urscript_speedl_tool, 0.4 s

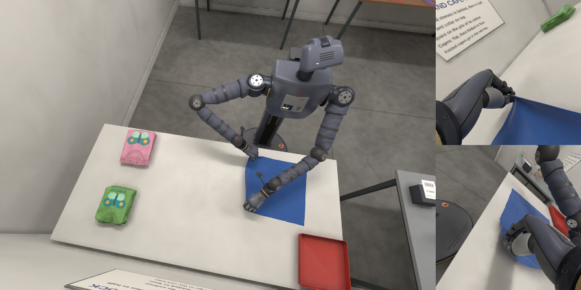R 230 1240 500, 7 100 -3, 96 -7 -26, 0, tips 15 46 122, 21 54 125, 4 55 124, -12 51 122, -28 53 109. L 175 1242 168, -38 87 -30, 68 49 54, 0, tips 15 -42 125, 23 -52 126, 4 -50 125, -12 -47 122, -28 -49 109. Base. Camera 1298, 0 91 42, 100 -1 0

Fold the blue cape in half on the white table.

speedl(in_tool([0.001, 0.059, -0.074, 0.03, 0.01, 0.00]), a=5) # right
rq_move(255) # right
set_thumb([0.000, 0.000, 0.000]) # right
set_index([0.000, 0.000, 0.000]) # right
set_middle([0.000, 0.000, 0.000]) # right
set_ring([0.000, 0.000, 0.000]) # right
set_little([0.000, 0.000, 0.000]) # right
speedl(in_tool([-0.041, -0.011, -0.082, -0.03, 0.03, 0.06]), a=5) # left
rq_move(255) # left
set_thumb([0.000, 0.000, 0.000]) # left
set_index([0.000, 0.000, 0.000]) # left
set_middle([0.000, 0.000, 0.000]) # left
set_ring([0.000, 0.000, 0.000]) # left
set_little([0.000, 0.000, 0.000]) # left
set_base([0.000, 0.000, 0.000])
